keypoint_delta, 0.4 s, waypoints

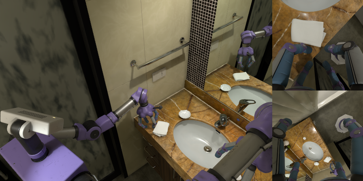R 323 734 367, 0 100 0, -77 0 63, 195, tips 0 -110 179, 109 0 179, 0 109 179, -109 0 179. L -11 1246 1017, 17 97 -16, 53 -23 -81, 58, tips 0 42 176, 36 0 175, 0 -36 175, -36 0 175. Camera 2138, -6 67 74, 100 9 0

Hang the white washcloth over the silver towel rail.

R500500500 L537509481520478469535502506t500506502i511500503m500489503r489500503
